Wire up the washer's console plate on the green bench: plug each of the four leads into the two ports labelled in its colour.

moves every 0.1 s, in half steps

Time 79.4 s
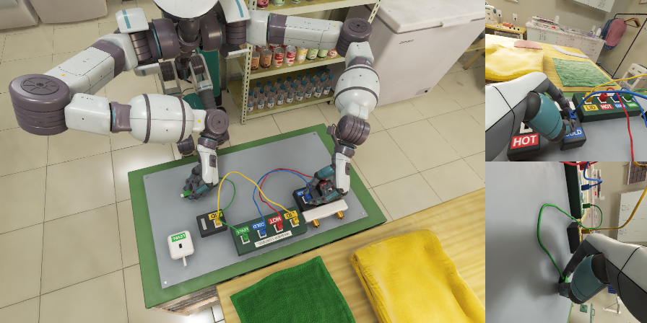C558 R463700347436568465547500412004t522541653i524574655m509556579e383620363 L566694342436573475464501593003t528458652i531426655m509444579e616645491

hold
hold
hold
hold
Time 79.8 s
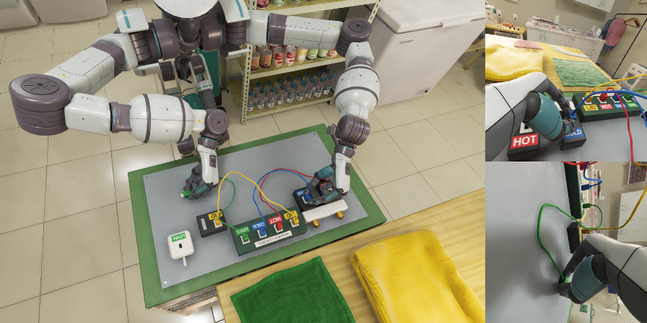C558 R463700347436568465547500412004t522541653i524574655m509556579e383620363 L566694342436573475464501593003t528458652i531426655m509444579e616645491

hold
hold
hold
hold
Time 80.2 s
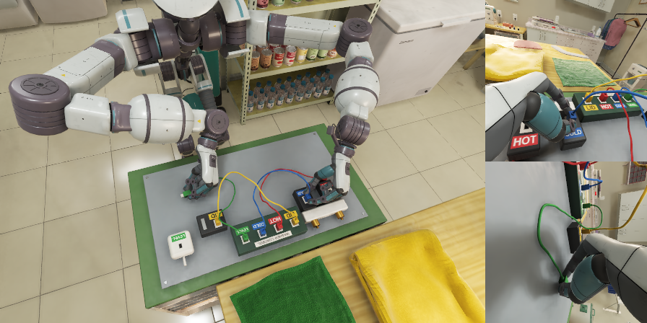C558 R463700347436568465547500412004t522541653i524574655m509556579e383620363 L566694342436573475464501593003t528458652i531426655m509444579e616645491

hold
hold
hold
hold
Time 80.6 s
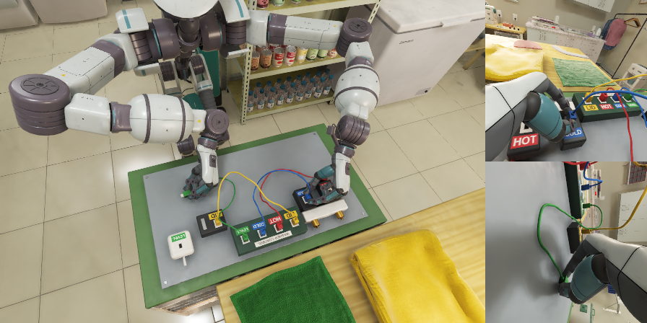C558 R463700347436568465547500412004t522541653i524574655m509556579e383620363 L566694342436573475464501593003t528458652i531426655m509444579e616645491

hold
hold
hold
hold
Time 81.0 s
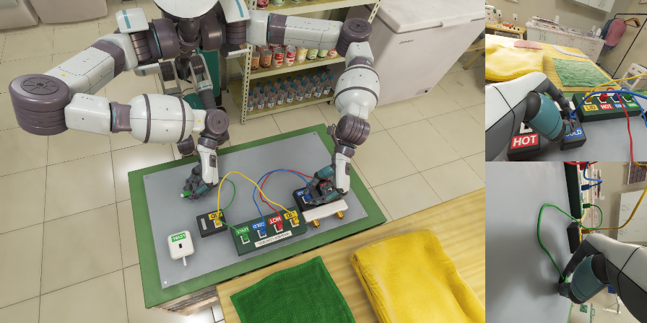C558 R463700347436568465547500412004t522541653i524574655m509556579e383620363 L566694342436573475464501593003t528458652i531426655m509444579e616645491

R503492495495500488500e484492506 L501518498503500499500t497480493i497522491
R502474492488500474500 L501498498t499492498i499508497
R497456488484498463500 L501496498t501500500i501500500
R492446485481496457500t500508498i501492498 Lt503500500i503499500
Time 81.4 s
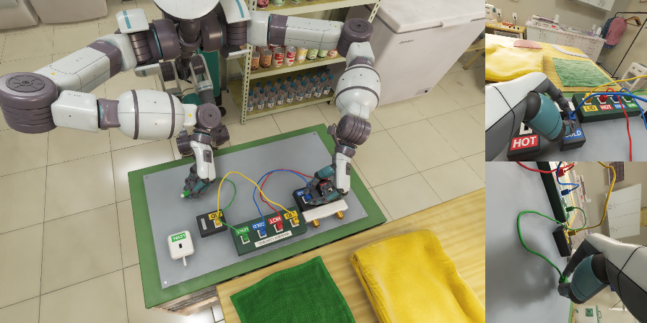C558 R464694345451576458546482413004t522541653i524575655m509556579e374619365 L566693342436573476464500593006t527461653i530425655m509444579e616645492

R489442477480494455500t500509498i501491498e405506527 L502498501i501499500
R488446470480494455500t501511497i502490497e404514529 Lt501500500
R488454461483490454500i502489497e397526534 L504488502t501502500i501498500
R489462454487488454500e390538538 L507478504498500499500t501504499i501497500
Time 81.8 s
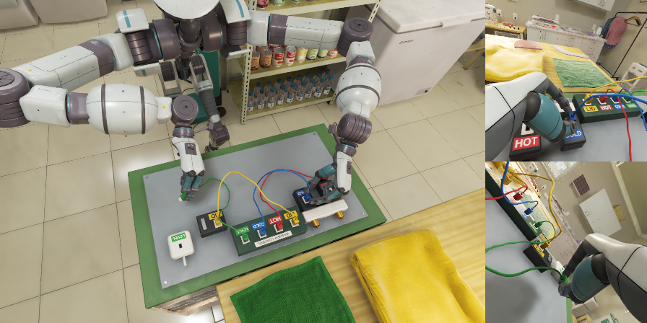C558 R463683338481582446540456420004t521541653i524574655m509556579e354622371 L567691342436573476464500593008t529462653i531423655m509444579e616644492

R487466449492484454500e389546546 L510466507491500491500t500503499i501497500
R486472446494482453500e390552551 L512460512485500481500t498502500i498497500m500501503
R484476441502480454500 L511454519477498469500t495501501i495497500m500501508
R485480439510478456500 L506454523473496460500t495501501i494498500m500502509
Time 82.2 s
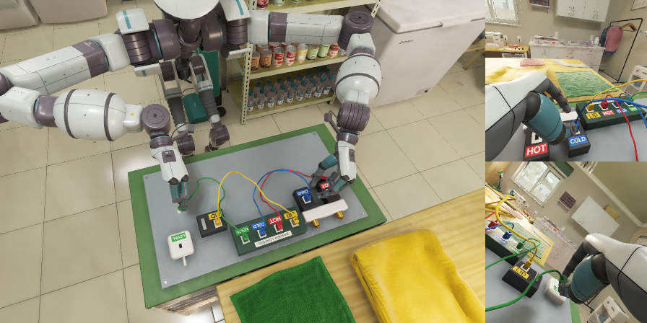C558 R462676326515583445533444424004t521541653i524574655m509556579e332631381 L570683345450579465465518592012t526465653i528419655m509446584e617641498

R486486438518478460500 L504458529474494458500t495501501m500501509
R487492436524478465500 L500462531478492458500i496499499m500500506
R490498430531480468500e466512528 L500468536481488457500i497500500m500499504
R490504429537484469500e484502514 L498476541483484454500
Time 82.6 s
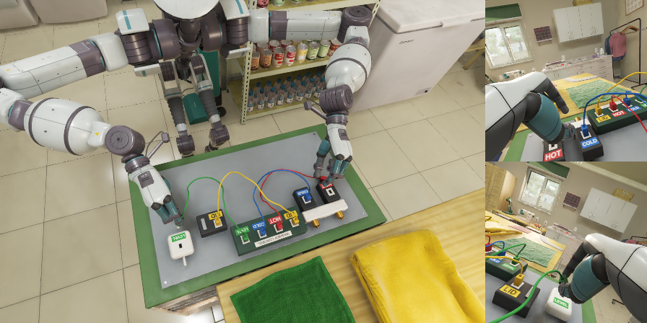C558 R461675313542584466532452418004t521541653i524574655m509556579e320637389 L571675351479584449468543584014t522466654i523418655m509446592e618641507

R490512430540488473500e496494505 L493486546487480454500i499500500m500500502
R490520433541490475500e510486494 L490498548493478454500e502504510
R492528443542492478500e518488486 L485510544500476455500e500494487
R495536455541494480500e518506482 L485522539505474458500e494484466
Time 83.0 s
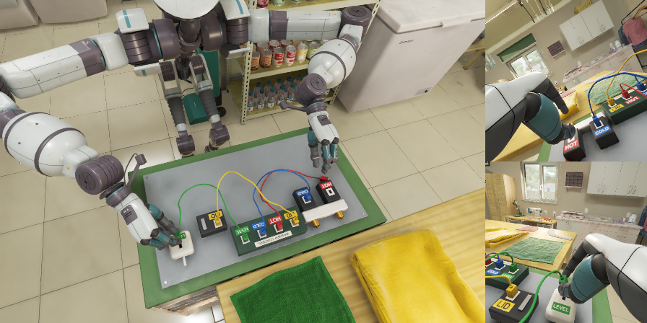C558 R460679302557582495531473409004t521541653i524574655m509556579e322635389 L570674361515582445471557577013t522466654i523418655m509446593e618642509

R495542469543498481500t502509497i501491497e516522481 L483534534515472461500e491482440
R495536478545500482500t502506499i500495499 L484540528524472460500e487478418
R496524489537500484500t502505499i500496499m500500501 L483544521531474464500e479472401
R499516497t502505499 L486546515538476467500e472468393
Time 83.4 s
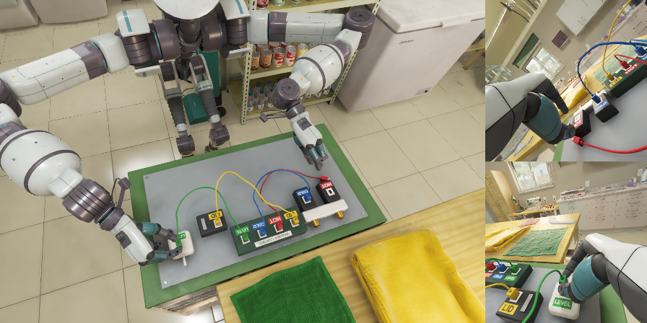C558 R459685299566573518530495405005t522540653i524575655m509556579e325640385 L568682368546581464471552580013t522466654i523418655m509446593e616637495

R502508501m500500502 L488546512544478470500e465462389
R501510503 L490546506549482473500
L494540499550486475500
L494538495553488479500
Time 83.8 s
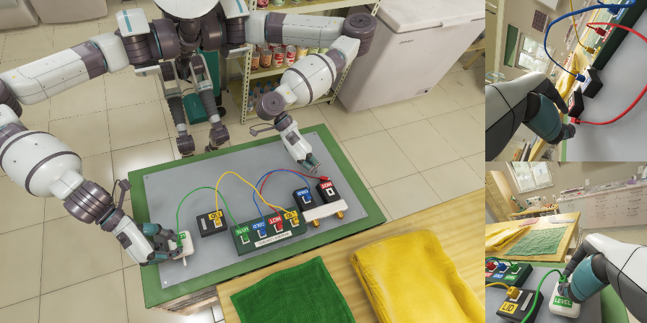C558 R460686299566573518530495405005t522540653i524575655m509556581e325640385 L567690370563577497469529590013t522466654i523418655m509446593e609631475

L495530496553492482500e454472415
L496524494555496487500e457472428
L496514494544498492500e467478448
L497508496521498497500
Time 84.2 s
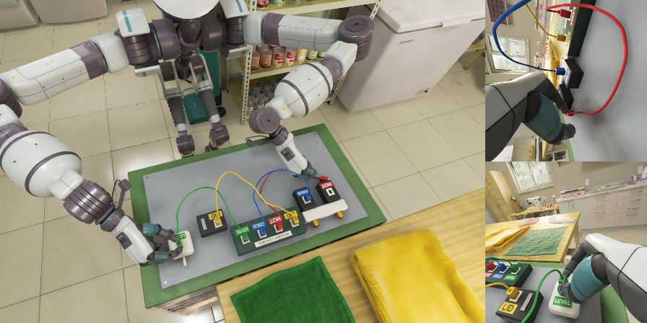C558 R459686299566573518530495405005t522540653i524575655m509556581e325640385 L567694370569568524467501594013t522466654i523418655m509446593e601626460

L500502500
hold
hold
hold
hold
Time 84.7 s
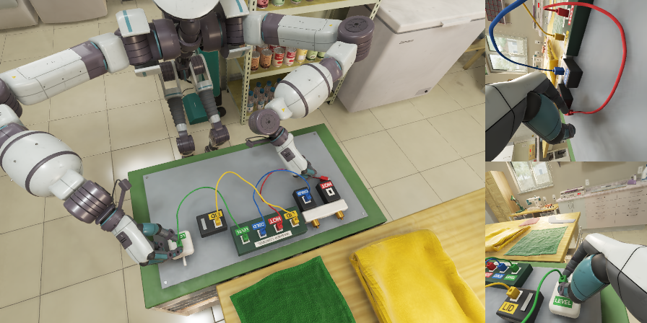C558 R460686299566573518530495405005t522540653i524575655m509556581e325640385 L567694370569568524467500594013t522466654i523418655m509446593e600626459

R499500502
R497498505
Rt500505499m500499501
hold
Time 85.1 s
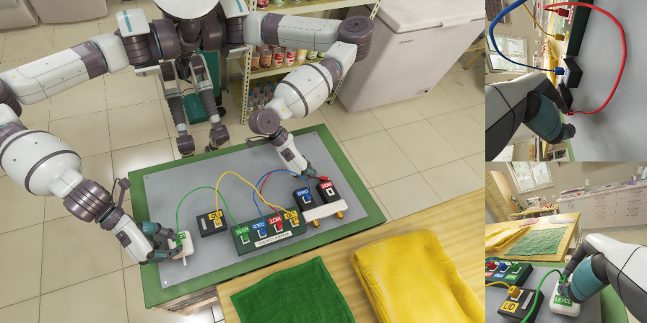C558 R459686300566573517530495405005t522540653i524575655m509555581e324640385 L567694370569568524467500594013t522466654i523418655m509446593e600626459

hold
R498502499501504498500 L504496502500516500500
R496504500500508496500 L505492503500532500500
R498504504 L512490503500540500500
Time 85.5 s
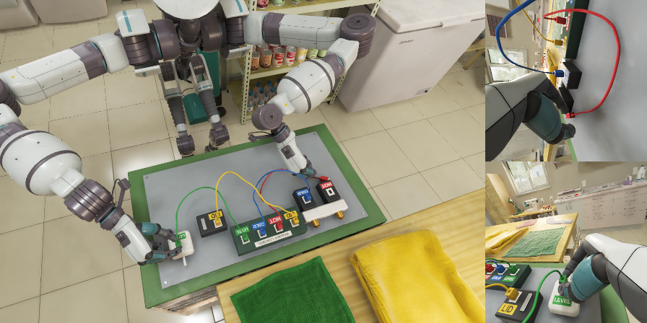C558 R459687299568571515527495404004t522540653i524575655m509555582e324640386 L568693370572568514481500598013t522466654i523418655m509446593e603626464

R500502504 L518490500500540500500e536500576
R500506500 L524494496499540502500
R499508497 L525498494499540502500
R500508500 L526502497500540500500
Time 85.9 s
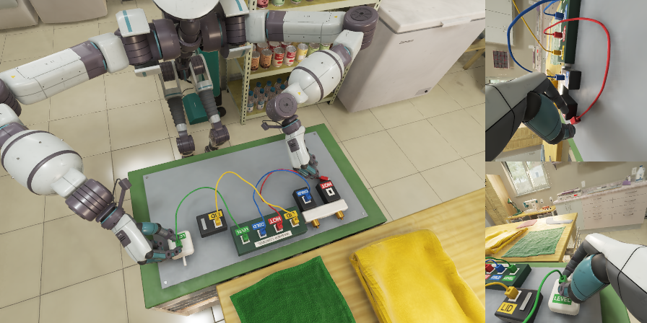C558 R459688300569571515527495404004t522540653i524575655m509555582e323641386 L572692368573568493510500600013t522466654i523418655m509446593e610627479

R500506500 L525502499500540500500e529518583
R500506500 L522502500499542502500e524520583
Rt501506498i501494498m500500499 L519504498499542502500e522520582
Rt501507498i501493498m500501498 L518506500499540502500
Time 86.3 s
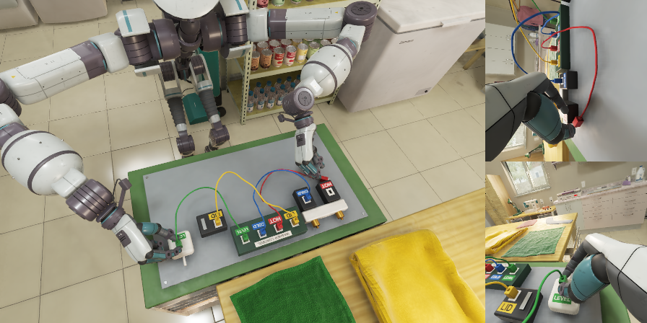C558 R459688300569571515527494404004t522540653i524575655m509555582e323641386 L576692367569568474535500594013t522466654i523418655m509446593e615631496

Rt501508498i501491498 L515508501499540502500
Rt501509497i502491497m500501498 L511508501499540502500
Rt501511497i502489496 L508508502499538502500e510530556
L504504500499524502500e507528535
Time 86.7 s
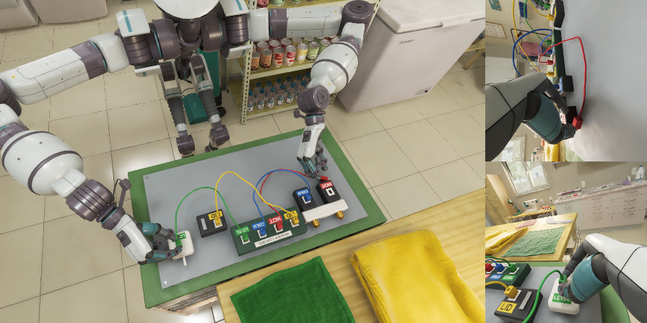C558 R459688300569571515527495404004t522540653i524574655m509556579e323641386 L578694367557568455562500579013t522466654i523418655m509446593e617636509

Rt501509498i501491498
Rt500506499i500495499 L501500498500502500500
Rt500505499i500496499m500500501
Ri500494498
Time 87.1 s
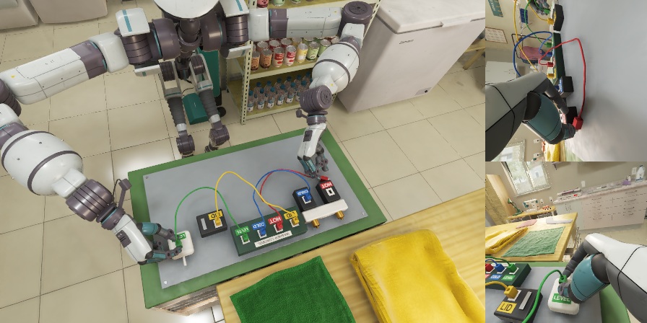C558 R459688300569571515527495404005t522540653i524575655m509556579e323640386 L578694367556568453563500577013t522466654i523418655m509446593e618638510

Rt500507498i501493498
Rt501509498i501492498m500500499
Rt501510497i502491497 L500502500
Rt501511497i502490497
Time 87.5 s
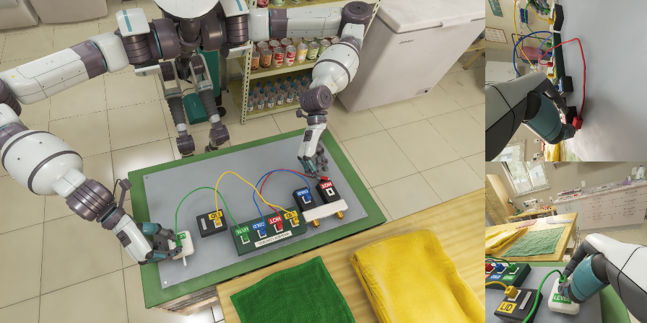C558 R459688300569571515527495404004t522541653i524574655m509556579e323640386 L578694367556568453563500577013t522466654i523418655m509446593e618638510

Ri502489497 L500502500
hold
hold
hold
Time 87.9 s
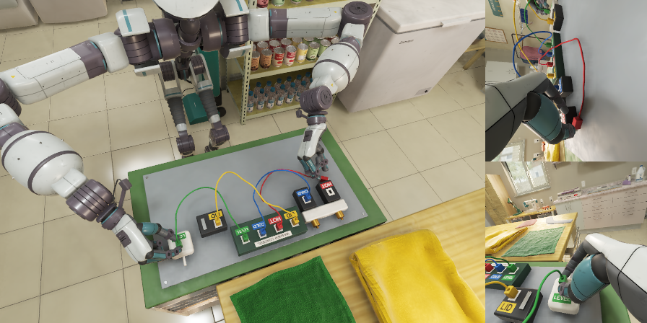C558 R459688300568571515527495404004t522541653i524574655m509556579e323640386 L578694367556568453563500577013t522466654i523418655m509446593e618638510

R500508500499500502500t502518494i503482493m500500501
R502514501t503526491i504474490
R502520501500500504500t503527490i504474489
R503524499
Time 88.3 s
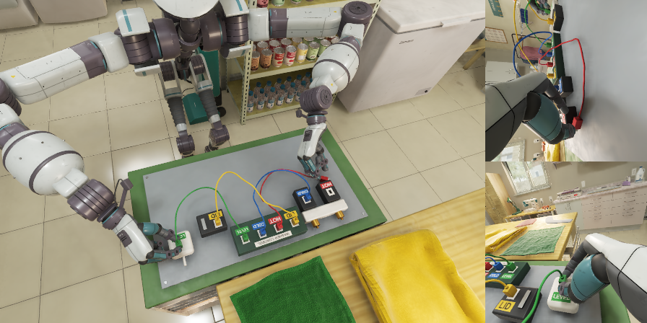C558 R459689300567572515527494404003t522541653i524574654m509556580e324641386 L578694367556568453563500577013t522466654i523418655m509446593e618638510

R503528499500500504500m500500499 L501502498
R502532501500500504500
R500532500500500504500
R500538500
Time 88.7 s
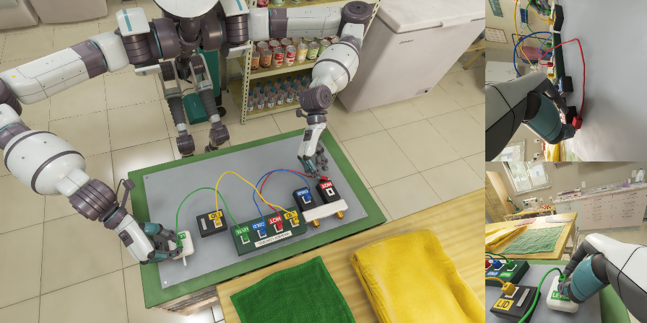C558 R459690300567573514527493404002t524542652i524574655m509556579e324641386 L578694367556568453563500577013t522466654i523418655m509446593e618638510

R501544498
R501548498
R501550498
R501548498504502506500
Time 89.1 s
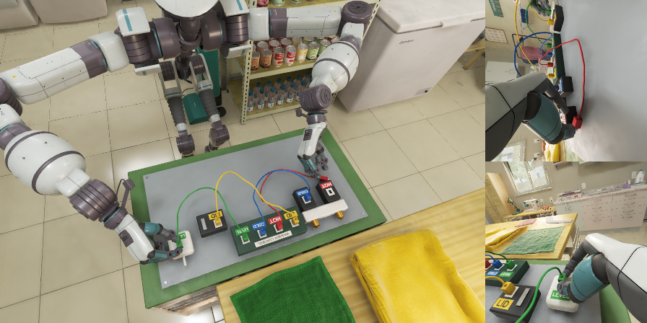C558 R459691300567573513527492404002t525543652i525575655m509556579e324641385 L578694368556568453563501577013t522466654i523418655m509446593e618638510

hold
hold
R501522498503500504500t499519494i503479493 L502514492t499497500i500501500
R501498498t500506498i501493498e502490501 L503524490
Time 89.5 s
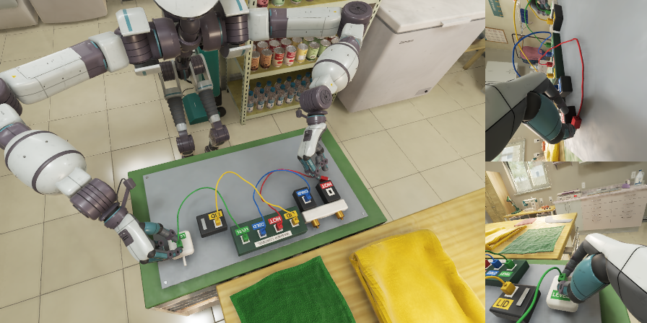C558 R459690300566574513527493404003t525543652i525575655m509556579e324641386 L578696367556568453563500577012t521464654i523419655m509446593e618639510

R501496498t500499500i500499500 L504528493t500494499i501505499m500500498e500506496
Ri499500500 L504524497t500499500i500502500m500499500
Rt501500500i500501500 L503516499t500497499i500502500m500500499
R497494501i500501499 L503516499t500502500i500500501m500500501
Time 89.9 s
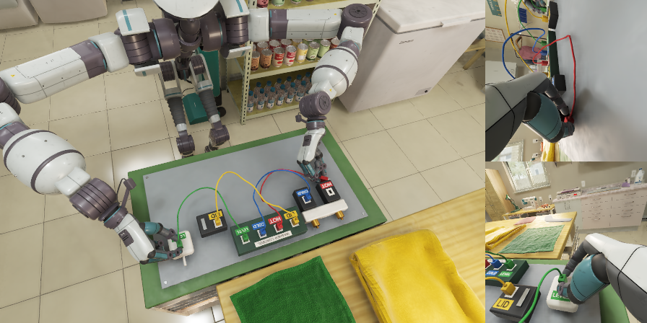C558 R459690300566574514527494404006t525540653i525577655m509556579e324639386 L579700366556568454563500577007t521461653i523421655m509446592e618640509

R490470497t501498499i500502499 L507508499
R478442496t500497499i499503499 L513504502
R465420499t500497500 L513500504
R457410501t498497501i499503501m500499506 L511500505
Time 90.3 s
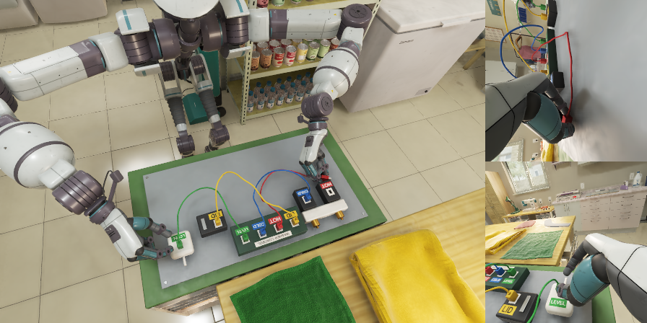C558 R453677300566574513527494404010t525537652i524580654m509556579e321638388 L581701367556568453563500577009t521463653i523421655m509446593e618641511

R453408506t497497501m500498509 L508500502
R446414509501500498500m500498509e467488535 L506502501
R446426516m499500507e468498533 L503502499
R446438520m499500503e470514530
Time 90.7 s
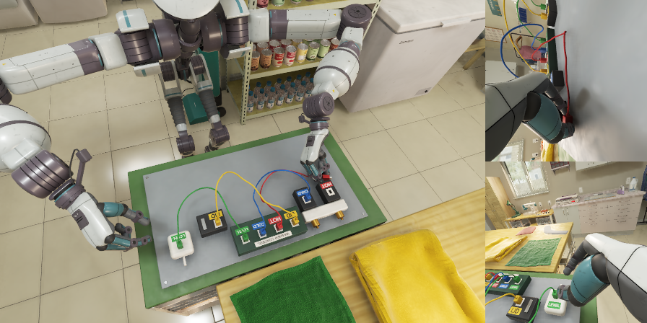C558 R442660302566574513526494404012t523535653i523582655m509554589e314637395 L582701367556568453564500577009t521463653i523421655m509446593e618642512

R455458520t499499501m500500503
R467476517m500500503
R484490510
hold
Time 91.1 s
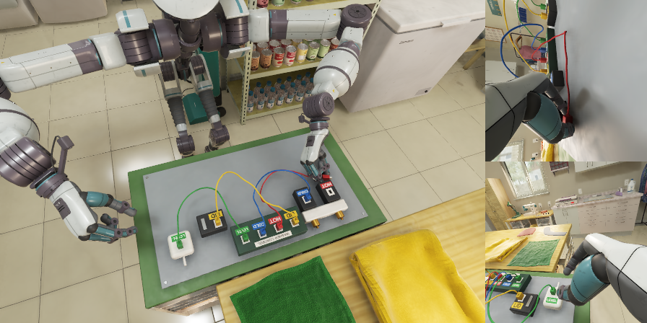C558 R436655305566574513526494404013t522534654i523582655m509554592e310639400 L582701367556568453563500577009t521463653i523421655m509446593e618642512

R500500500
hold
hold
hold
Li500499499
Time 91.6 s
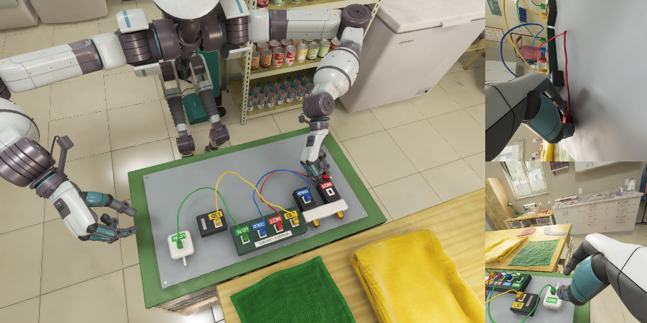C558 R436655305566574513526494404013t522534654i523582655m509554593e310639400 L582701367556568453563500577009t521463653i523421655m509446593e618642512

hold
hold
hold
hold
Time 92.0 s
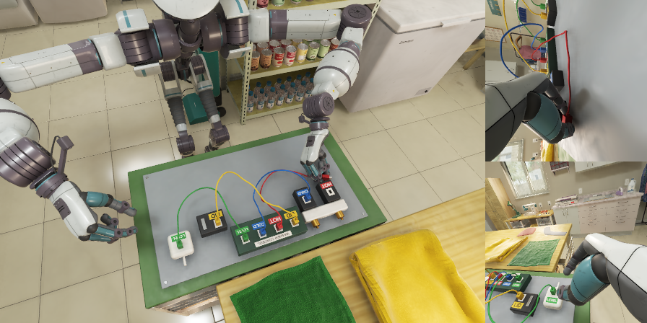C558 R436655305566574514526494404013t522534654i523582655m509554593e310639400 L582702367556568453563500577010t521463653i524421654m509446593e618642512

Li500500501
hold
hold
hold
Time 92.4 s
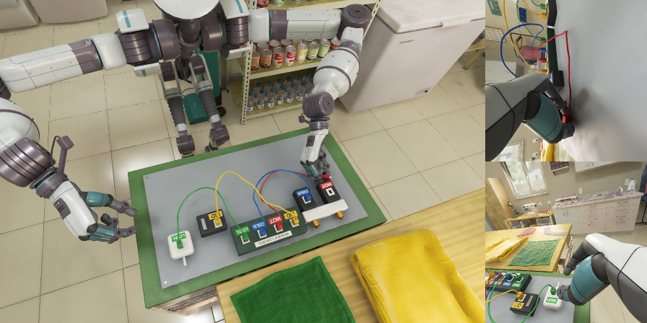C558 R436655305566574514526494404013t522534654i523582655m509554593e310639400 L582701367556568453563500577009t521463653i523421655m509446593e618642512

hold
hold
hold
Li499500500
hold
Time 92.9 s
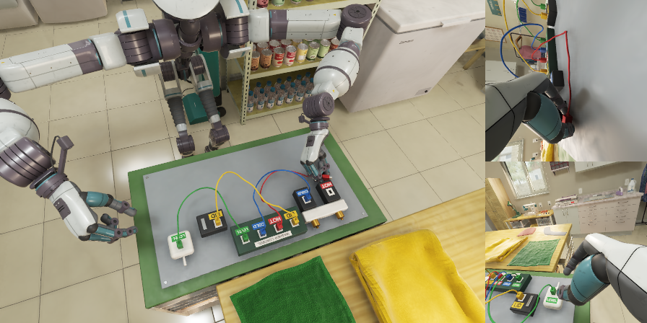C558 R436655305566574514526494404013t522534654i523582655m509554593e310639400 L582701367556568453563500577010t521463653i523421655m509446593e618642512

hold
hold
hold
Li500501499
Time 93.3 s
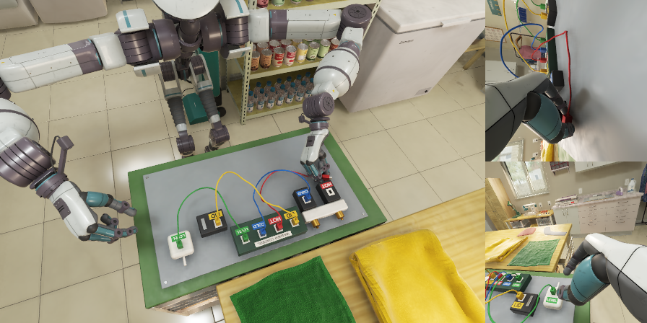C558 R436655305566574514526494404013t522534654i523582655m509554593e310639400 L582701367556568453563500577010t521463653i523421655m509446593e618642512

hold
hold
hold
hold
hold
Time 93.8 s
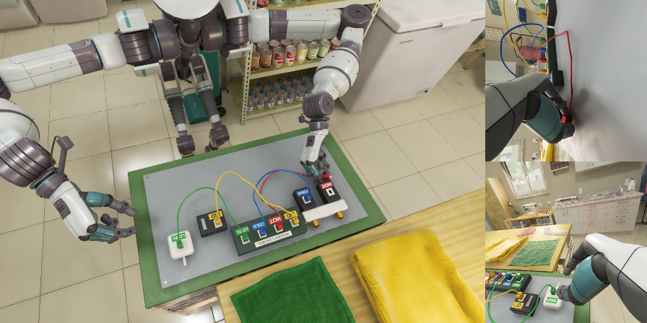C558 R436655305566574514526494404013t522534654i523582655m509554593e310639400 L582702367556568453563500577009t521463653i523422654m509446593e618642512

hold
hold
hold
hold
hold
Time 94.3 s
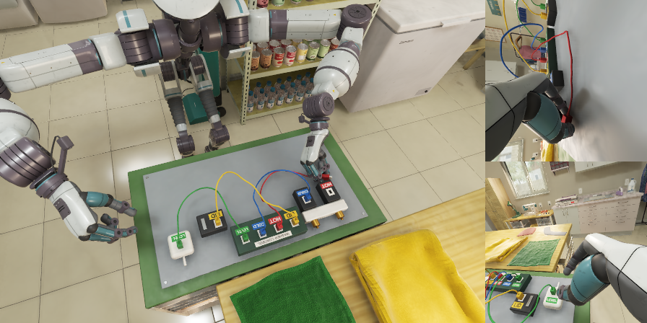C558 R436655305566574514526494404013t522534654i523582655m509554593e310639400 L582702367556568453563500577009t521463653i523422654m509446593e618642512

hold
hold
hold
hold
hold
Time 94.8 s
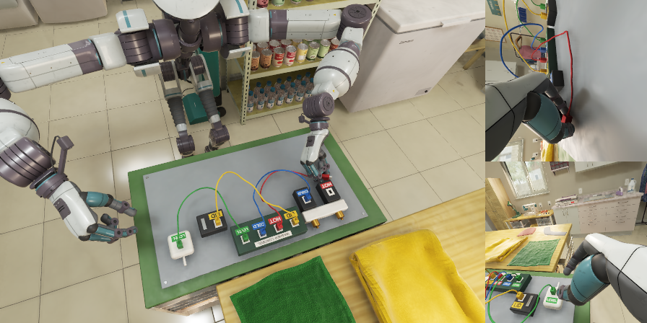C558 R436655305566574514526494404013t522534654i523582655m509554593e310639400 L582702367556568453563500577009t521463653i523422654m509446593e618642512

hold
L498500499500486500500e498494481
L498500499503472499500
L495500497501466498500i500500501
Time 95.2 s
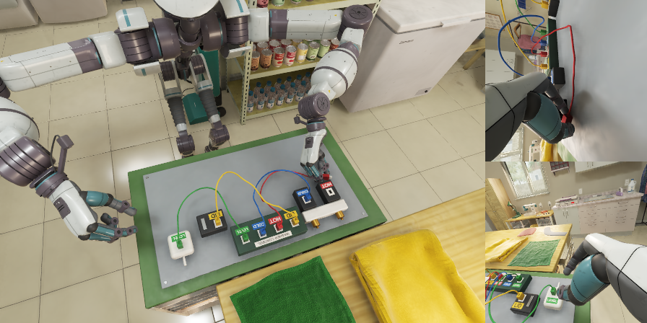C558 R436655305566574513526494404013t522534654i523582655m509554593e310638400 L582701367562569462553499585009t521463653i523422654m509446593e618641508

L495502497500466500500
L495500497500466500500
Re499500502 L498500499500468500500i500499500e491488449
L498500499501480498500
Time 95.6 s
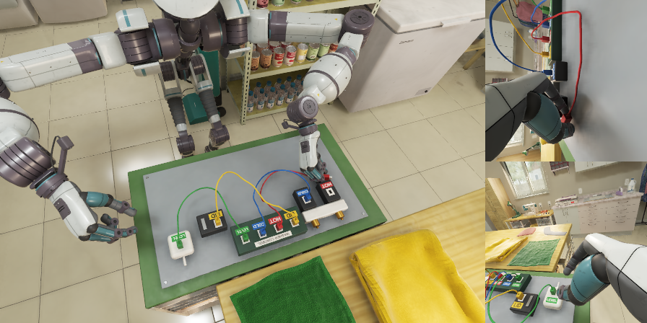C558 R436655305566574514526494404013t522534654i523582655m509554593e310638400 L582701367569569477532500595009t521463653i523421655m509446593e617640498

hold
hold
hold
hold
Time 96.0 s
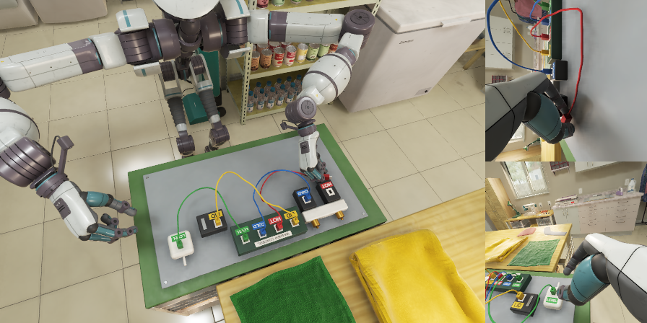C558 R436655305566574514526494404013t522534654i523582655m509554593e310638400 L582701367570568478531499595010t521463653i523421655m509446593e616639496

hold
Lt500498500i500503500
Lt500495500i501505500
Li501506500
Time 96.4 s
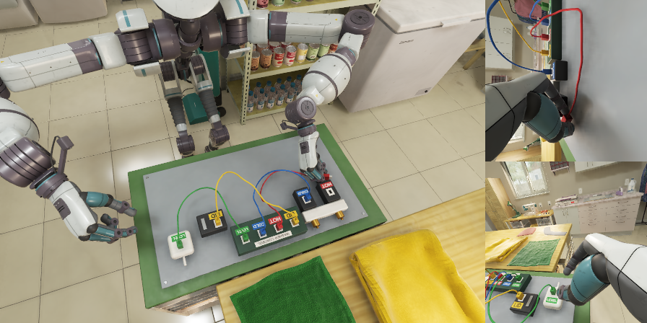C558 R436655305566574514526494404013t522534654i523582655m509554593e310638400 L582701367570568478531499595005t521460653i524423655m509446593e616639496

Lt500496500i501506500
Lt500496500i501507500
Lt500498499i500505498m500500499
Lt501493498i501508497m500500497
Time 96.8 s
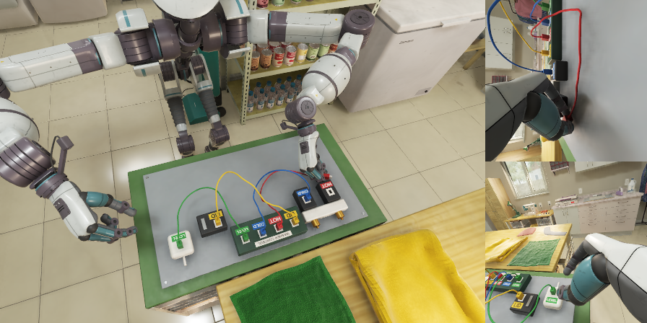C558 R436655305566574514526494404013t522534654i523582655m509554593e310638400 L582701367570568478531499595003t521459653i524427655m509446593e616639496

Lt501491497i501509496m500501496
Lt501495498i501505498m500500496
Lt501496499i500504499m500500496
Li501504499m500500496
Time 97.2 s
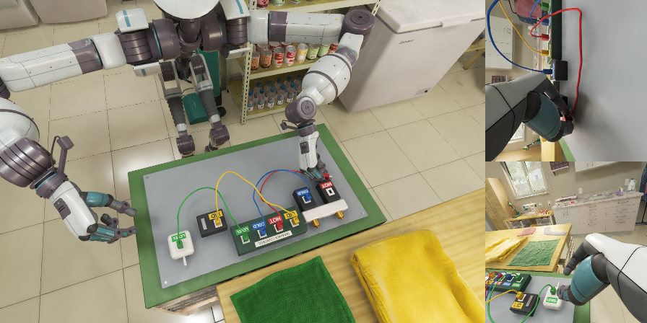C558 R436655305566574514526494404013t522534654i523582655m509554593e310638400 L582701367570568478531499595002t521458653i524427655m509446587e616639496

Lm500500496
Lm500500496
hold
Lm500499498
